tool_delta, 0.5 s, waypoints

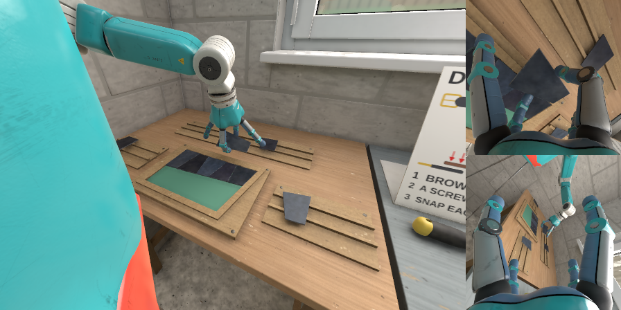R 262 106 -9, -84 7 54, 51 -27 82, 126, tips 0 -73 123, 72 0 123, 0 72 123, -72 0 123. L -2 245 429, 15 96 25, 33 -28 90, 49, tips 0 30 123, 83 0 119, 0 -32 123, -86 0 117. Base. Head 54 34. Camera 312, 0 57 82, 100 0 0

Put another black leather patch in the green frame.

L486428481503497600486t500495499i499500500m500509497r499500499 B500500500
